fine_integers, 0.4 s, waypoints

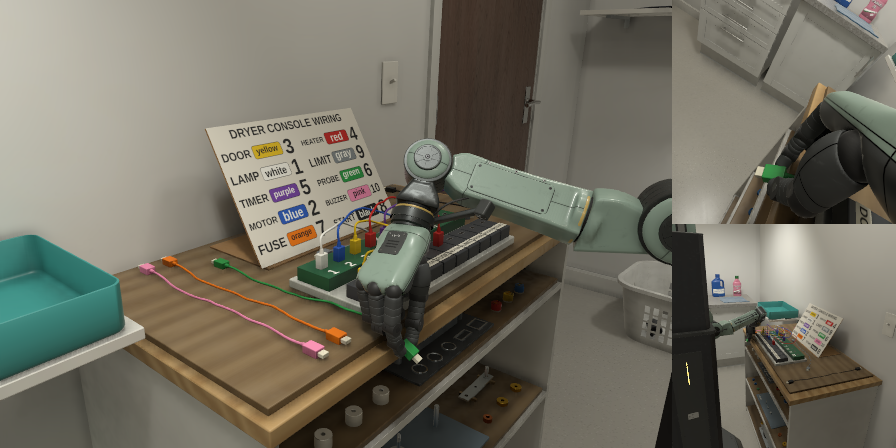R 335 -439 856, 0 13 -99, 100 -6 0, 2, tips 20 41 148, 21 72 150, 8 52 81, -13 49 72. Base. Camera 949 -103 1267, -76 -57 -32, -60 80 0
33535,-43883,85641,-22197,-20835,-1428,153,1971,4142,14792,2125,7169,14974,847,5241,8110,-1332,4886,7236,0,0,0

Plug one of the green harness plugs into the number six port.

33587,-43644,87578,-22502,-21351,-1210,0,2294,7208,13531,2718,4009,13579,848,5248,7669,-1334,5044,6833,21,1,8
